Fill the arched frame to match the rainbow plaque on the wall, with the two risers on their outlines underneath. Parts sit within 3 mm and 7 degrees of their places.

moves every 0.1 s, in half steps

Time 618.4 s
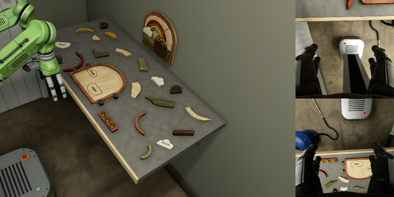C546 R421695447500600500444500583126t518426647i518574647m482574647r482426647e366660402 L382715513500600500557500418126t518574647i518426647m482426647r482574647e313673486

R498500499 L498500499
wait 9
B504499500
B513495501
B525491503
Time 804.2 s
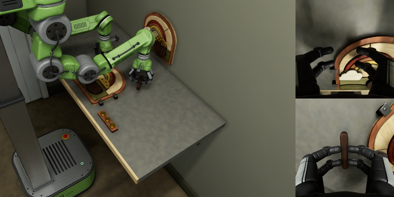C546 R510732506499600493401500516012t518486630i518513630m482514631r482486631e449687466 L462737548500600499559499419048t519532632i518468631m482468631r482533631e387687534

R373500555501442503500 L505498563
R365500533502442501500e430496465 L501500539e508500507
R364500501502442501500e459496473 L500500517e505498504
R368500471499442502500 L499500504
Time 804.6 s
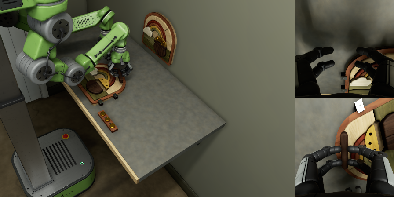C546 R482732514502600493404500473012t518486630i518513630m482514631r482486631e434687459 L463737558500600500559499419048t519532632i518468631m482468631r482533631e390686537

R390502451502448501500
R418500444501458503500
R446502455499470504500
R468504470499482502500
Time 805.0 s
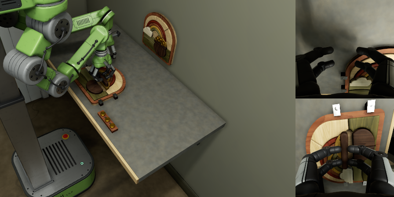C546 R463732503504600495417500444012t518486630i518513630m482514631r482486631e423687443 L463737558500600500559500419048t519532632i518468631m482468631r482533631e390686537

R484504486499492502500
hold
R498500499
L498498499
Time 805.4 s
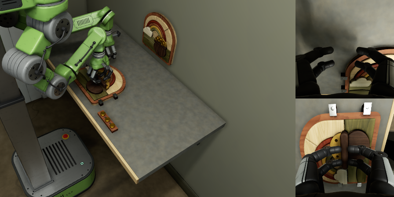C546 R462733502503600494419499441012t518486630i518513630m482514631r482486631e422687440 L463737558500600500559500419048t519532632i518468631m482468631r482533631e390686537

Re498486495
Re497484497 Le500502500
hold
hold
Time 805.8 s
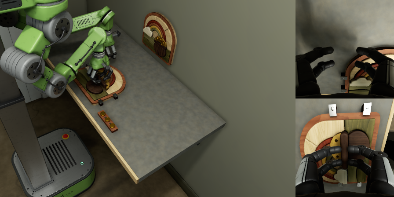C546 R462733502503600494419499441012t518486630i518513630m482514631r482486631e421685440 L463737558500600500559500419048t519532632i518468631m482468631r482533631e390686537

R498500499
R498504499
R498506499
R498506499
